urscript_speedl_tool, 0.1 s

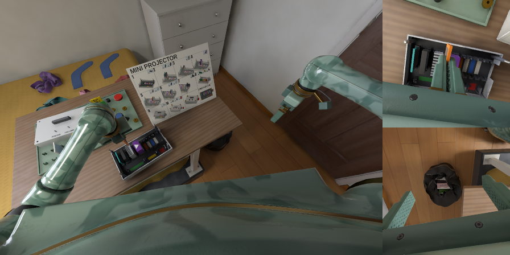R 389 484 354, 0 100 0, -75 0 -66, 110. L -290 525 255, -15 96 22, 82 0 57, 3. Base. Head -8 60. Camera 1465, 0 87 50, 100 0 0

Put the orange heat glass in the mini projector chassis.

speedl(in_tool([0.000, 0.000, 0.000, 0.00, 0.00, 0.00]), a=5) # right
rq_move(0) # right
speedl(in_tool([-0.069, 0.141, -0.019, 0.02, 0.01, -0.03]), a=5) # left
rq_move(255) # left
set_base([0.000, 0.000, 0.00])
set_head([0.00, 0.00])
